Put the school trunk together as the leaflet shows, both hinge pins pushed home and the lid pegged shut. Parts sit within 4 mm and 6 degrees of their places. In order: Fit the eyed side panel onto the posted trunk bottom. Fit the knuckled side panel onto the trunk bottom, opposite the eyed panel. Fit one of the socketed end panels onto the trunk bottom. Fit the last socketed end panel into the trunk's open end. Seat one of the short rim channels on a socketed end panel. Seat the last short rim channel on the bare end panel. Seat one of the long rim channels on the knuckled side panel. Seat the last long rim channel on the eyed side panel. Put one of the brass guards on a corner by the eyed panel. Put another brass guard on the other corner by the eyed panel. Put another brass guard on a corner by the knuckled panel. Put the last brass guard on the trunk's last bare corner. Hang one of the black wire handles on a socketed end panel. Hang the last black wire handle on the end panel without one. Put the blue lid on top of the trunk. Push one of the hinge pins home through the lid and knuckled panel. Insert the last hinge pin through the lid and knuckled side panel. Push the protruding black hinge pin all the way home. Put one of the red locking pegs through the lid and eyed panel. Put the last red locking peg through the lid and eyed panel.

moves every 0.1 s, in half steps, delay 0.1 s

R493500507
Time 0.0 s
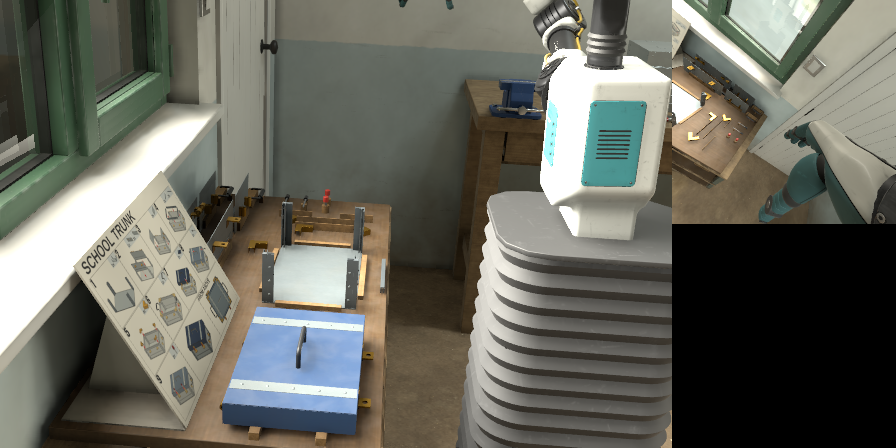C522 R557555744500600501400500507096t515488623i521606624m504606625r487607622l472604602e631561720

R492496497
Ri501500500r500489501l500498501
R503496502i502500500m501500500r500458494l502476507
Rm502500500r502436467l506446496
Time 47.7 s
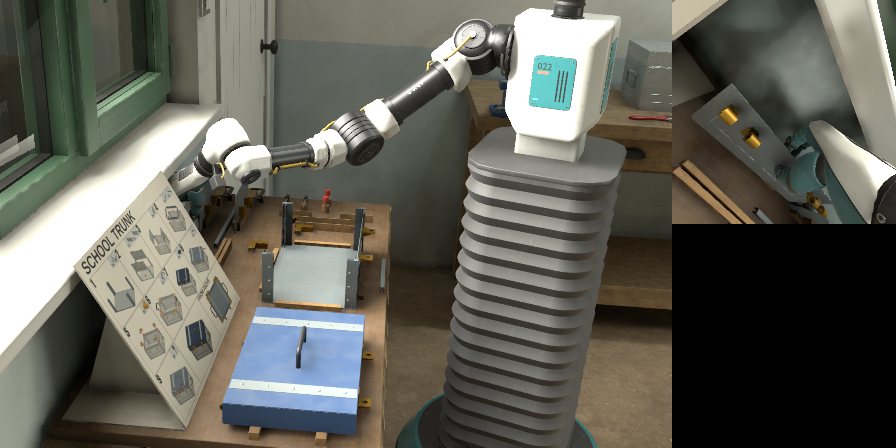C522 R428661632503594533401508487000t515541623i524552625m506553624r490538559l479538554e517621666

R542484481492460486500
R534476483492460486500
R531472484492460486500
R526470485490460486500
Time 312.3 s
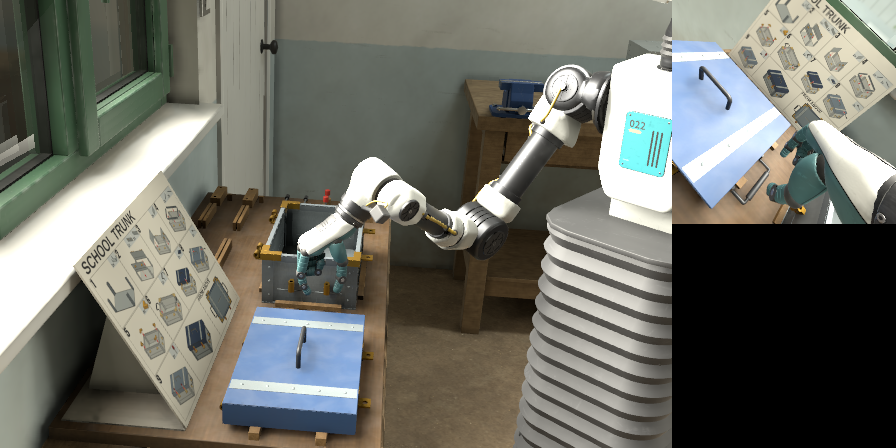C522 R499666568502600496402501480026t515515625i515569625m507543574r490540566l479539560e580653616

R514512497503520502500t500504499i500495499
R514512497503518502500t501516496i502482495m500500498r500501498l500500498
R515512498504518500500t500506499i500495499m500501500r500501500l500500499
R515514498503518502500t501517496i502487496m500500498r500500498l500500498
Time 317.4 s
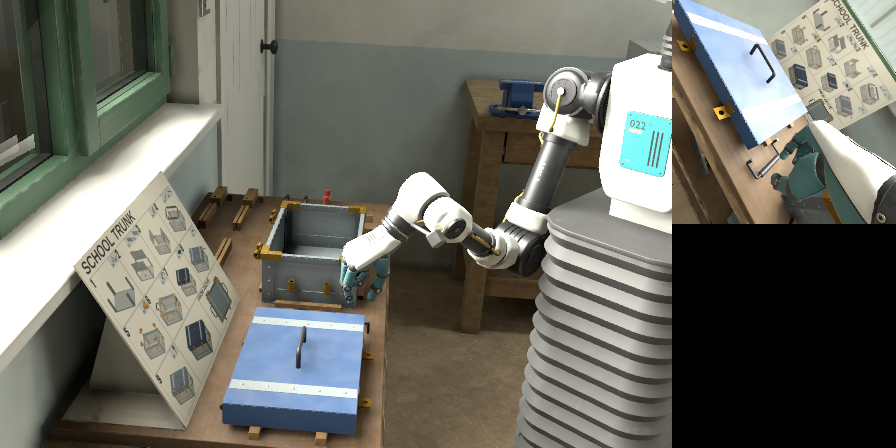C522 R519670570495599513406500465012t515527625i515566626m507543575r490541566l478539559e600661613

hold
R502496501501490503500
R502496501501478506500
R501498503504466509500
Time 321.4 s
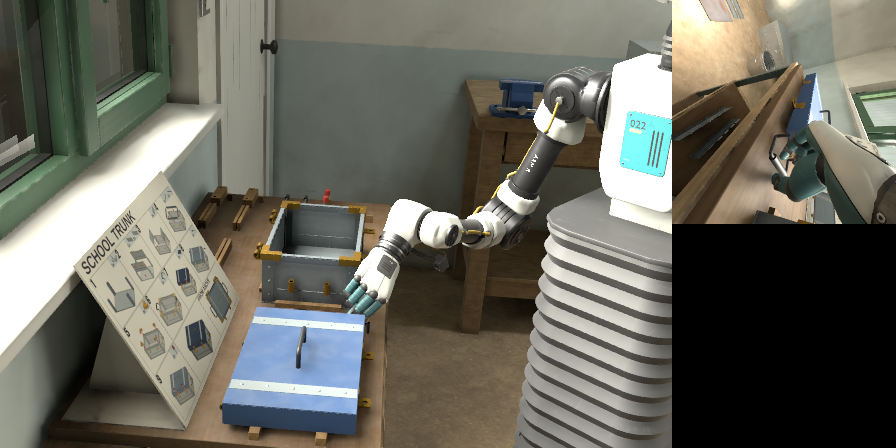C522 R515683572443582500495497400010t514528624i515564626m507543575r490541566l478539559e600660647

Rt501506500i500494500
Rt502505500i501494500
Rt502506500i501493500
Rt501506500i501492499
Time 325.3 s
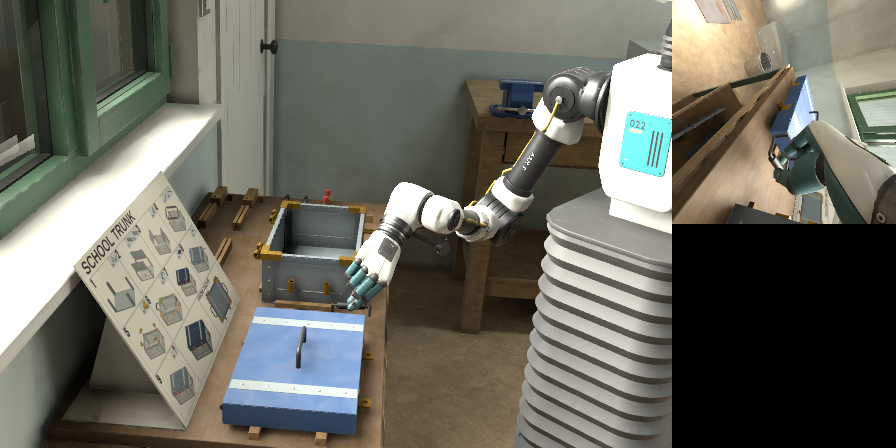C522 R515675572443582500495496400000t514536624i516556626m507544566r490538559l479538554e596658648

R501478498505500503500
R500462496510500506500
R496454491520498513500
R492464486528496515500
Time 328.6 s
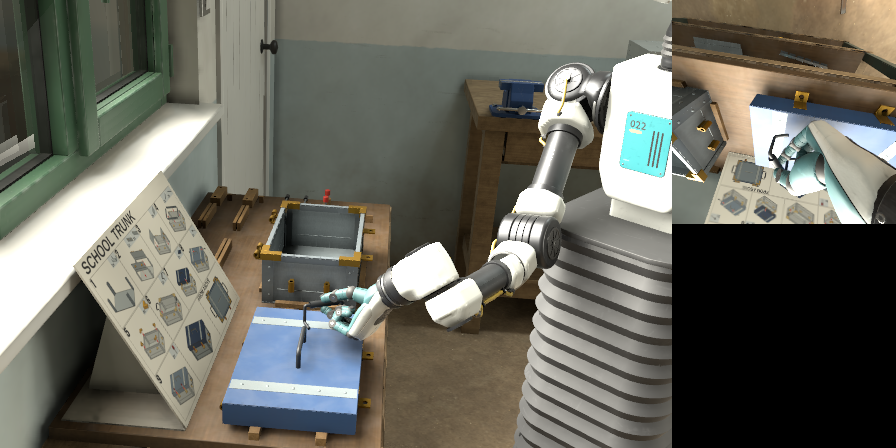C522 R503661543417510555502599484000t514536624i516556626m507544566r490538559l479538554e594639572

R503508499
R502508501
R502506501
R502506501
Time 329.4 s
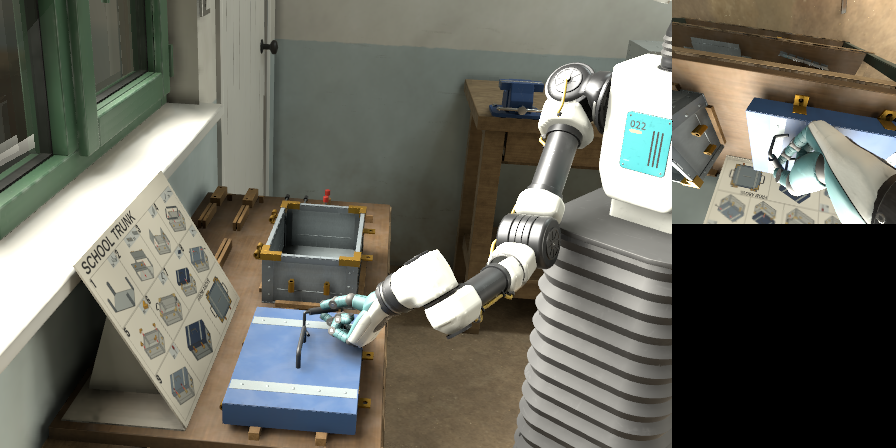C522 R503664543417510555502599484000t514536624i516556626m507544566r490538559l479538554e594639573

R502498501
hold
R503498499
R504498500
R504498500
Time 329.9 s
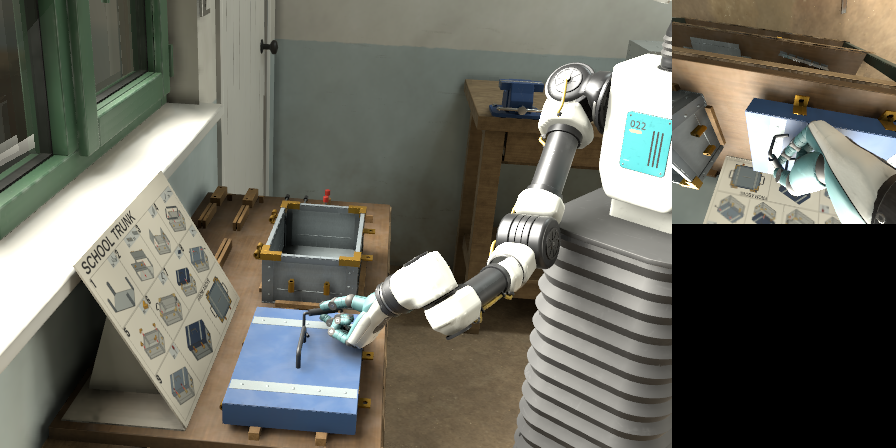C522 R503665543417510555502599484000t514536624i516556626m507544566r490538559l479538554e594639573

hold
R503498499
hold
R502500501
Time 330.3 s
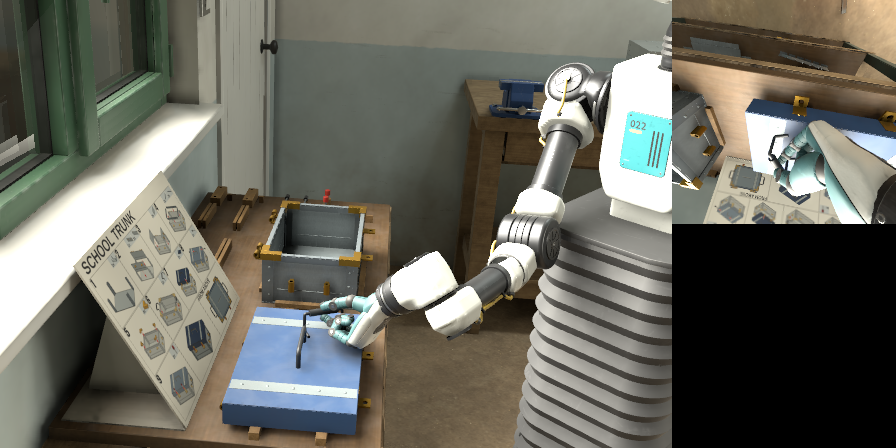C522 R503665543417510555502599484000t514536624i516556626m507544566r490538559l479538554e594639573

hold
R502500501
R503496499l500499500
hold
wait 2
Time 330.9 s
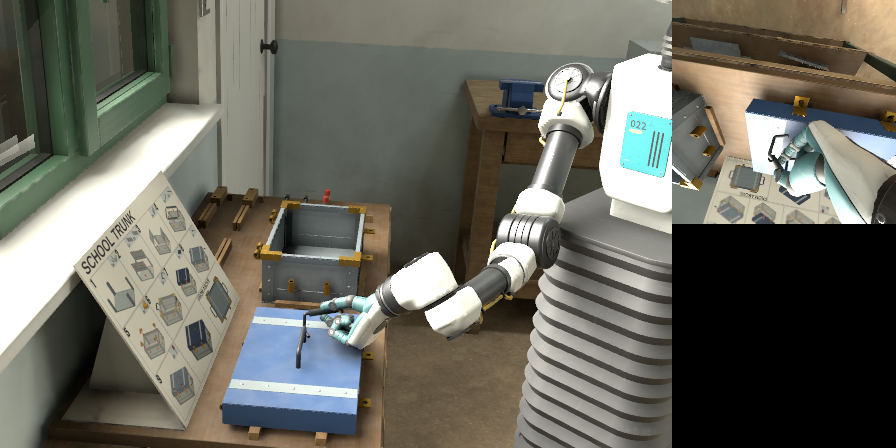C522 R503665543417510555502599484000t514535624i516556626m507544566r490538559l479538554e594639573

hold
hold
R503496499
R504496498
R505496496
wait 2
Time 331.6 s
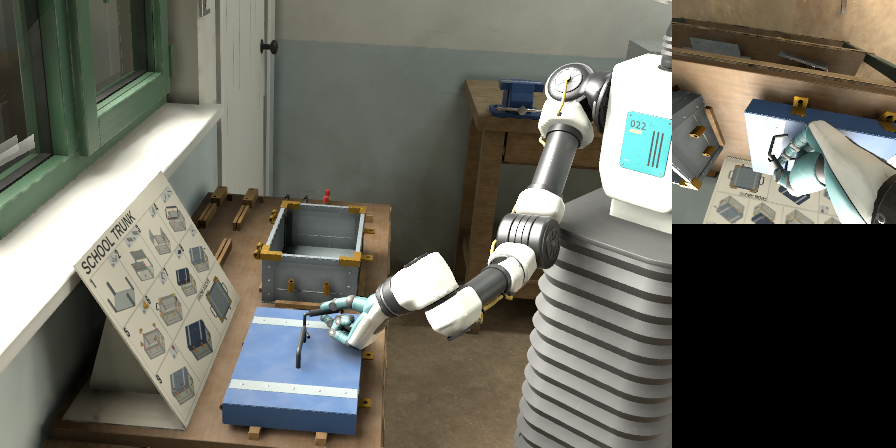C522 R503665543417510554502599484000t514535624i516556626m507544566r490538559l479538554e594639572

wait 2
Rt501506498i501495498
Rt500499500i500499500
Rt500498500i500502500
Rt500496500i499504500
Rt501493500i499508499m500500502r500500502l500500501
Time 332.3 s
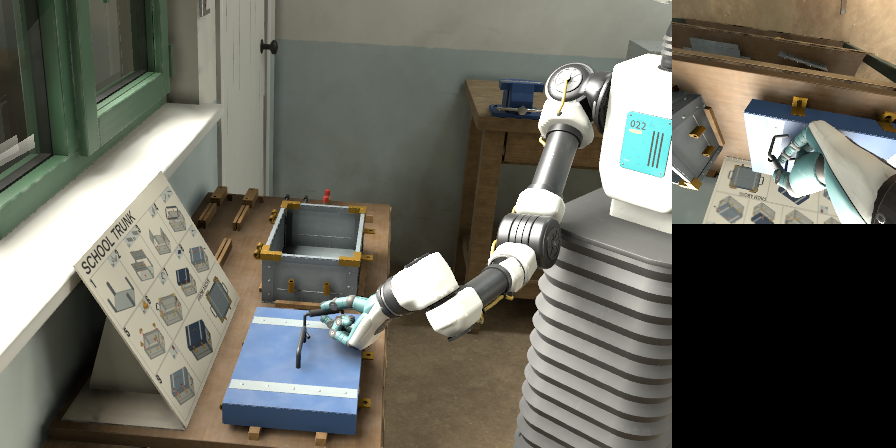C522 R503665542417510554502599484002t514533624i516557626m507544566r490538559l479538554e594639572

Rm500499503r500501503l500501503
Rt501498500m500498504r500500503l501500503
Rm500499504r500502505
Ri499505501l501500502
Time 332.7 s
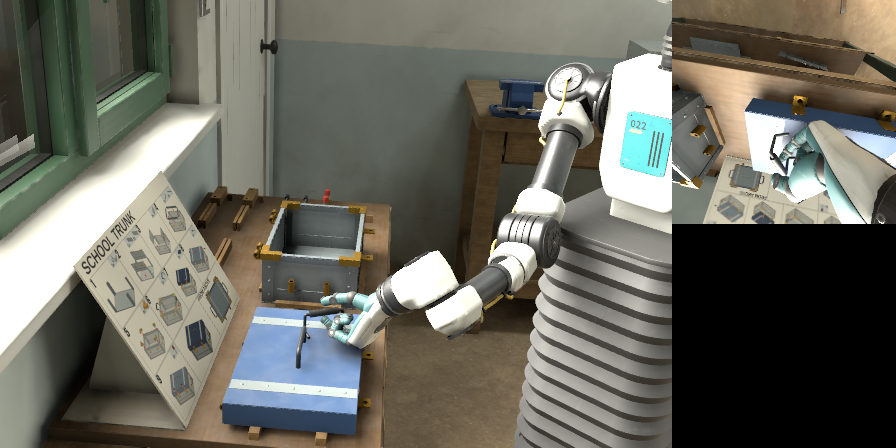C522 R503665543417510554502599484009t515528624i516562625m507542570r490538562l479538557e594639572

hold
Ri499505501m499501502
Ri499505501l500501501
hold
Ri499505500m500501501
R506498499
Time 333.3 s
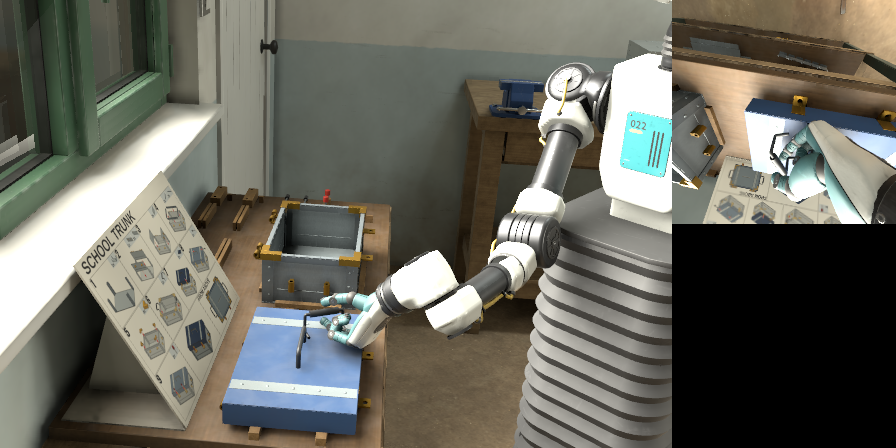C522 R503665543417510554502599484010t515529624i515564626m506543573r490540566l479539559e594639572

R507498497l500500501
R509498496500500500500
R511498493499500497500
R517494492496500495500
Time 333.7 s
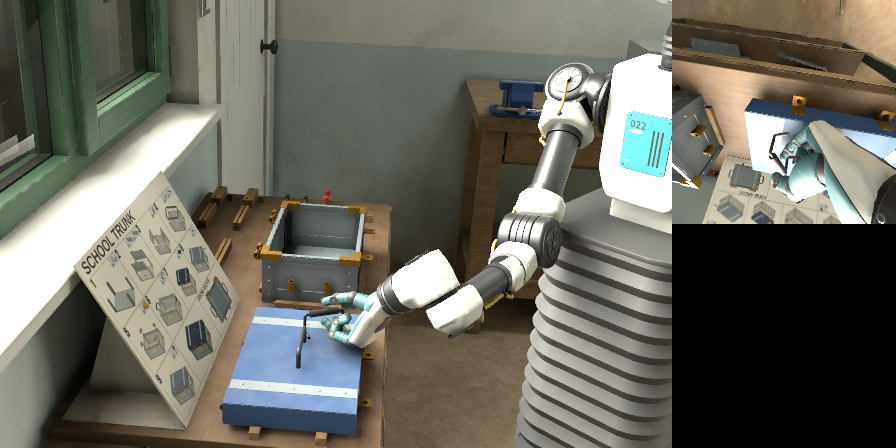C522 R503664542417511554502599484010t515529624i515565625m506544574r490540566l478539560e594639572

R519490488494500491500
R521484489491502488500i499502500
R519474488489504484500i500498500
R516466489485506479500i500497500
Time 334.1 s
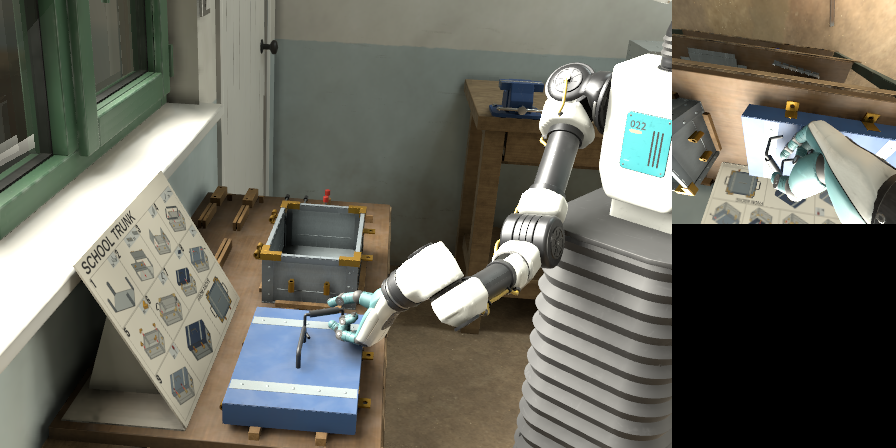C522 R507663540418519554509597479012t515529624i515568625m506544574r490540566l478539560e595638571

R512460491481508474500
R508456495479510470500i500498500
R503454499479514470500
R500454500479514473500
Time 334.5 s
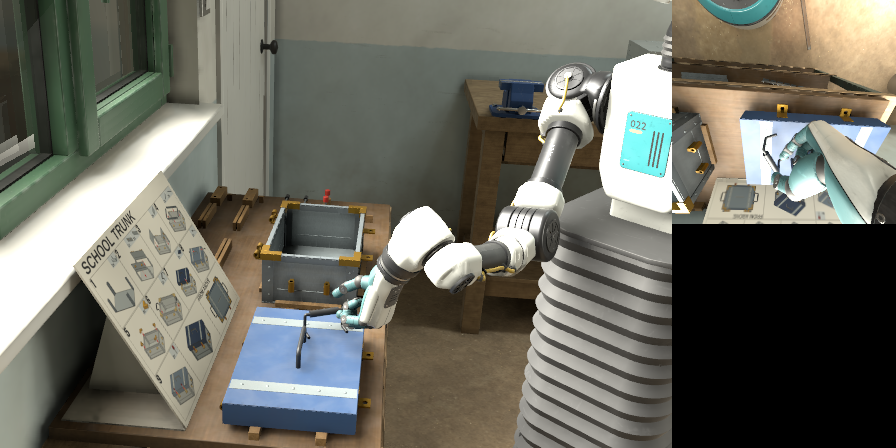C522 R509657539426539555524591467010t515529624i515565626m506544574r490540566l478539560e592634569

R496458502480514476500
R497468501484510481500
R498480503490506489500
R502490501496504495500
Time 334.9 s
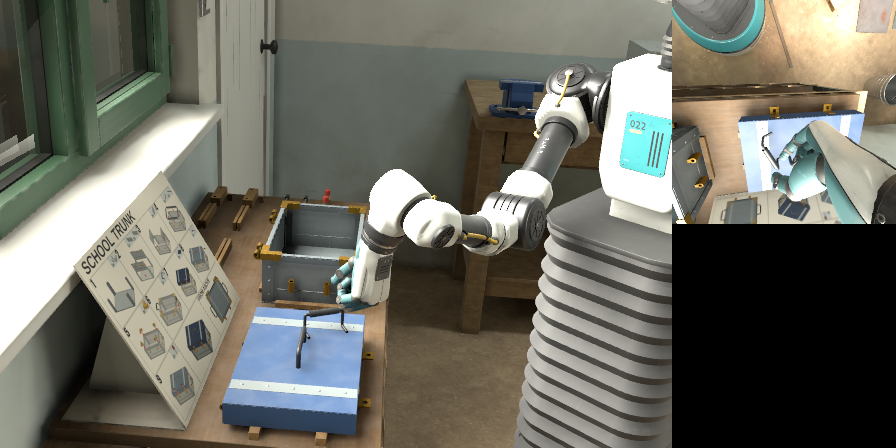C522 R508651539437556555534582454010t515529624i515564626m506544574r490540566l478539560e584628568

hold
R502494501
hold
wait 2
R502496501496510500500t500498500i500502500
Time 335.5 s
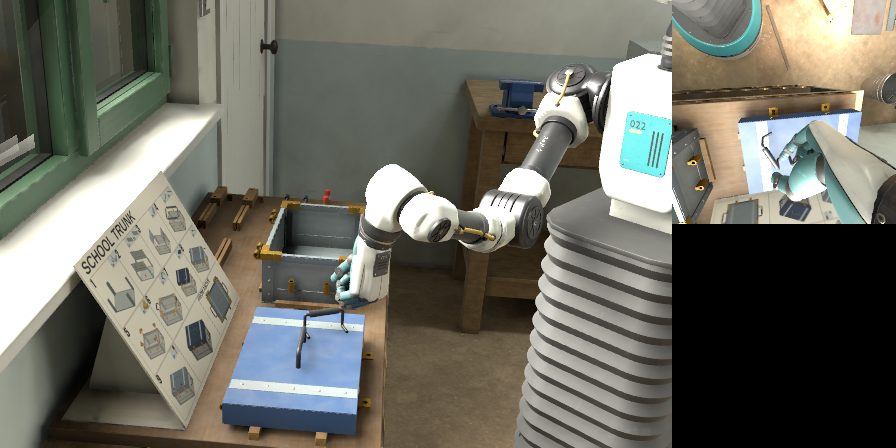C522 R508651539439557555534581453010t515529624i515564626m506544574r490540566l478539560e583627568

R499498502493522500500
R495498504488532500500i500502500
R495500504488538500500
R492498505487540499500
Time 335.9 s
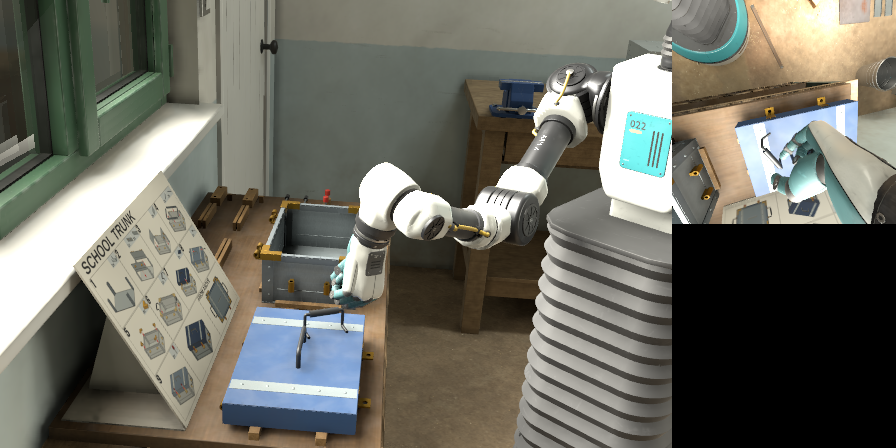C522 R507651540450561561525578443013t515527624i515566626m506544574r490540566l478539560e580625569

R492496505487542499500
R494498506487540499500
R494498506487540499500
R493498507488540497500
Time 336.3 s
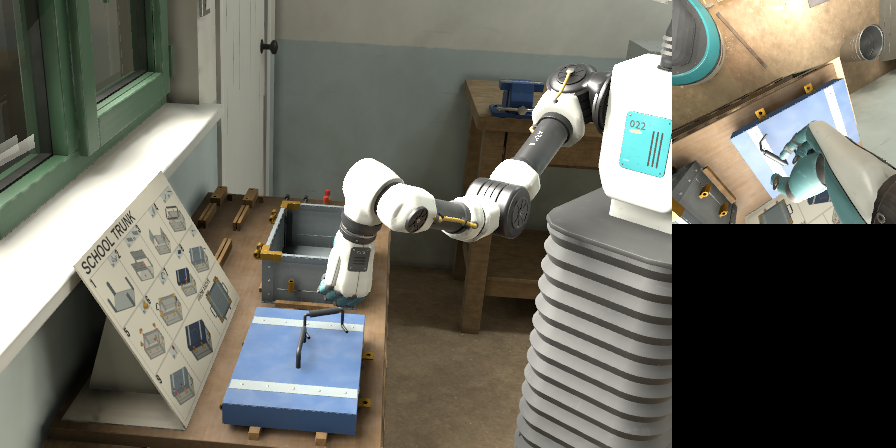C522 R506651541466566567510573433013t515527624i515566626m506544574r490540566l478539560e577622569

R494498506488542497500
R494496506488542497500
R493498507488540497500
R493498507489540495500
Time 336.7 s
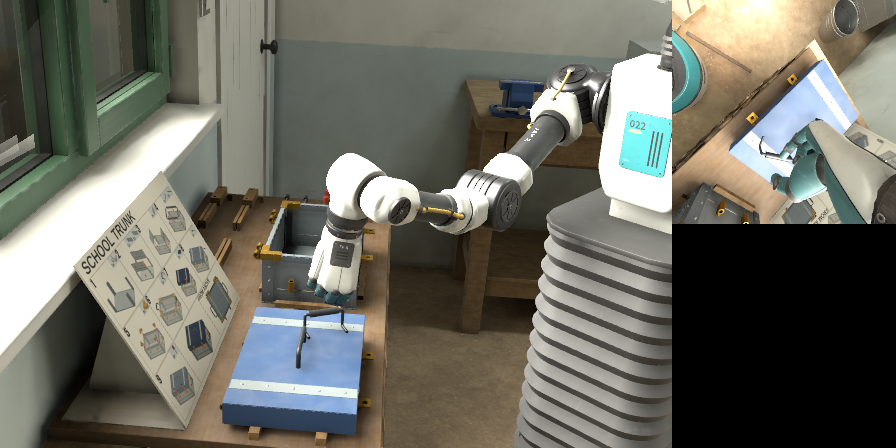C522 R505652542486572568492568427013t515527624i515566626m506544574r490540566l478539560e573619571

R493498507489540495500
R493498507489540495500
R492498509489540495500
R492498509487542494500
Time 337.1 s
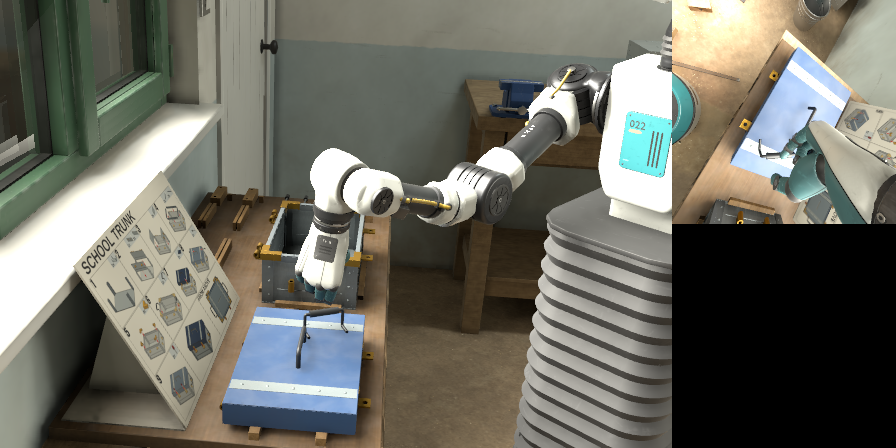C522 R504653544506577564475563426013t515527624i515566626m506544574r490540566l478539560e569617573

R493498507487542494500
R493498507487540494500
R493498507489540495500
R492498509490540494500
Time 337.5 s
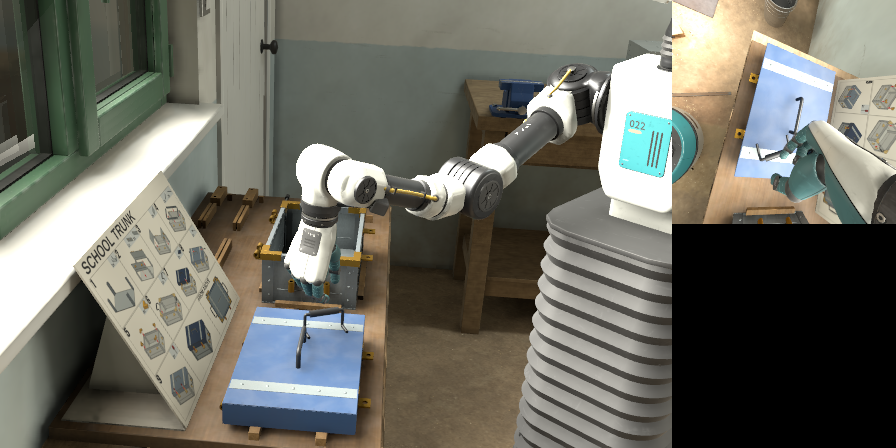C522 R503653544526581552457558431013t515527624i515566626m506544574r490540566l478539560e565616577

R494500510488542493500
R492498509488540493500
R494500510488540493500
R492498509488540493500
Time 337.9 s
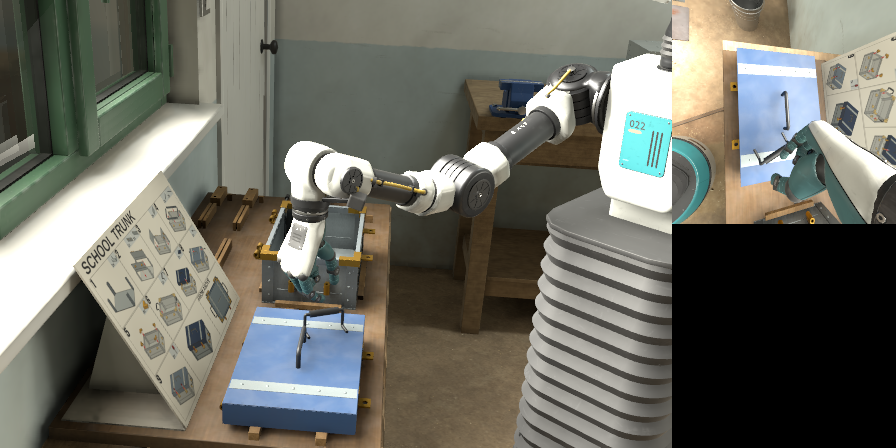C522 R501654546544583535441556442013t515527624i515566626m506544574r490540566l478539560e561617582

R494500510489542491500
R494498510489540491500
R496500510489540491500
R496500510488540493500
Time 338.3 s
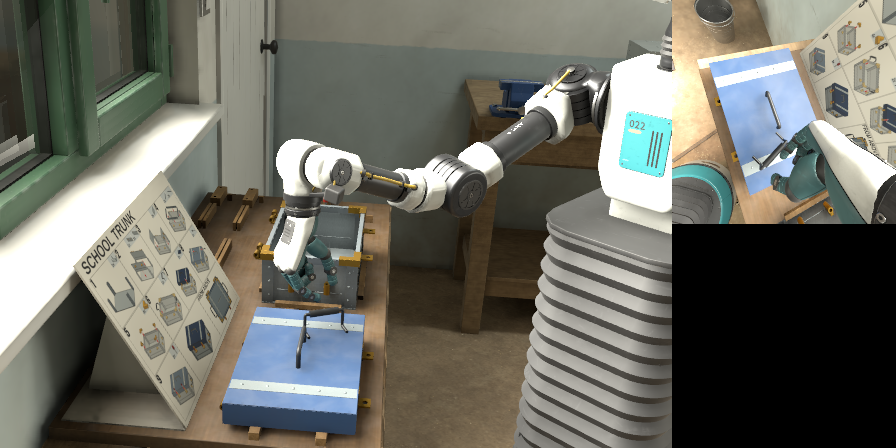C522 R500654547555582515430556455013t515527624i515566626m506544574r490540566l478539560e559619587

R496500510489540491500
R496500510489540491500
R498500511487540490500
R498502511487540490500
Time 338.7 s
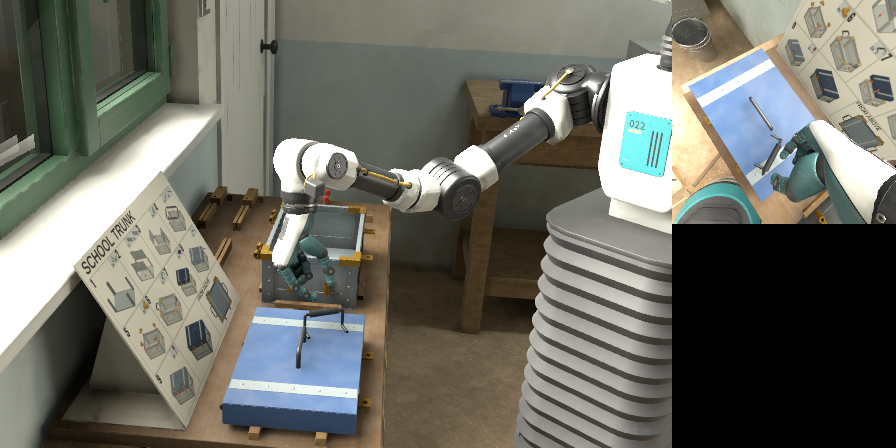C522 R499655547561579496424557469013t515527624i515566626m506544574r490540566l478539560e558622591

R498500511487540490500
R499500509490540489500
R501502510490540489500
R503502511490540489500
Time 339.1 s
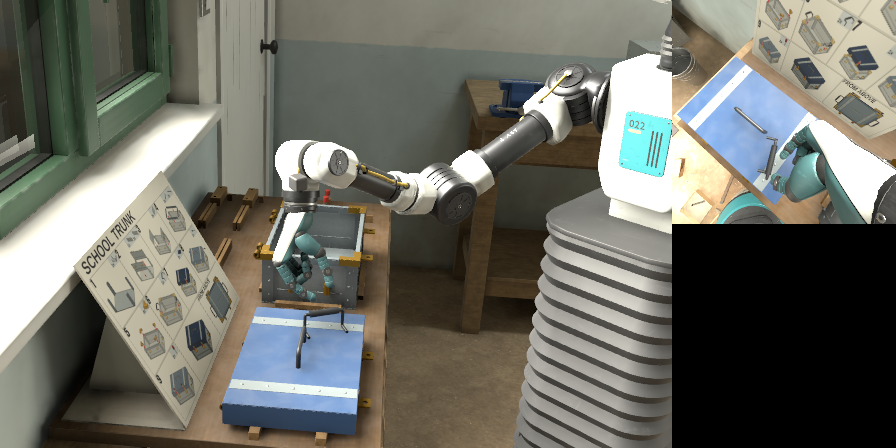C522 R499656548562574474422561485013t515527624i515566626m506544574r490540566l478539560e558627598

R504502509489540488500
R504502509489540488500
R504502509489540488500
R503502511490540489500
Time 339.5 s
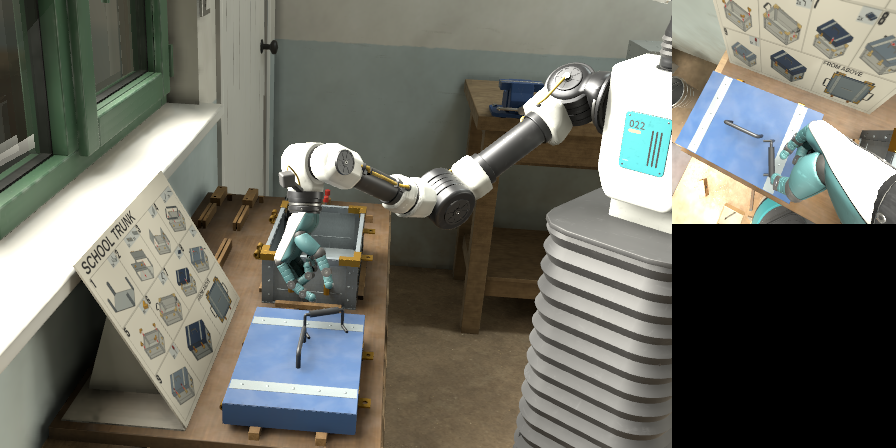C522 R498656549558566452425566501013t515527624i515566626m506544574r490540566l478539560e559632606

R504502509490540489500
R504504509487540490500
R505504510487540490500
R505502510489540488500
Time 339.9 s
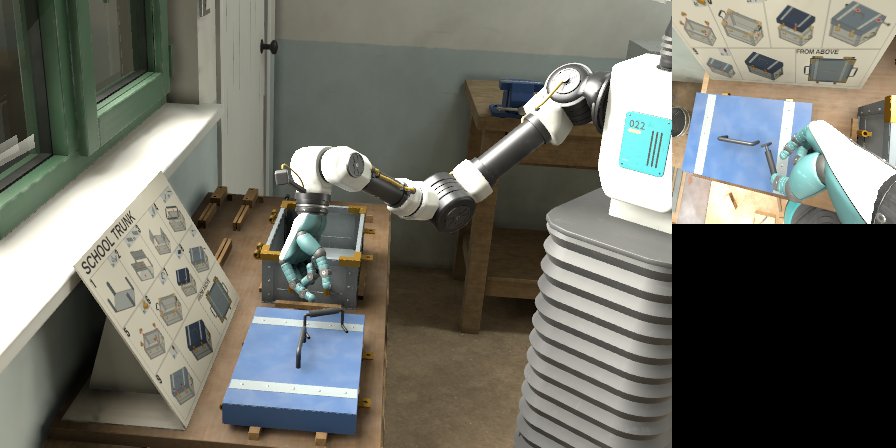C522 R498657550547558433432572515013t515527624i515566626m506544574r490540566l478539560e561638614

R506502509489540488500
R506504509489540488500
R506502509489536488500
R506500506493524493500
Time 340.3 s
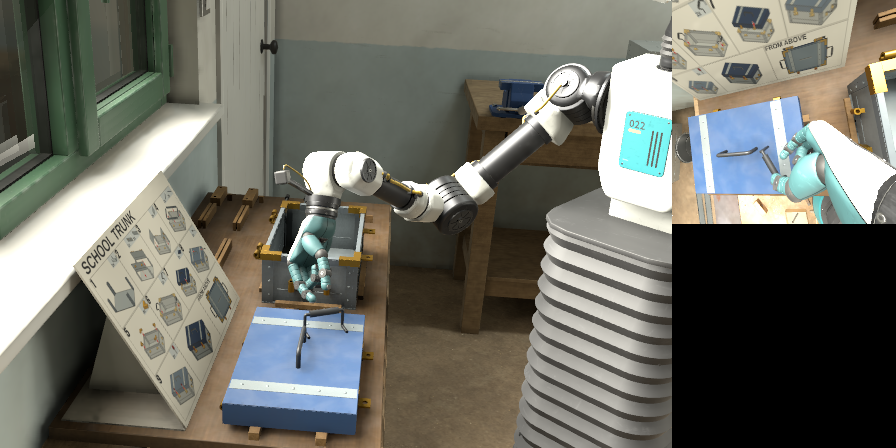C522 R498658552529549418445579527013t515527624i515566626m506544574r490540566l478539560e565643624

R503498502
hold
hold
hold
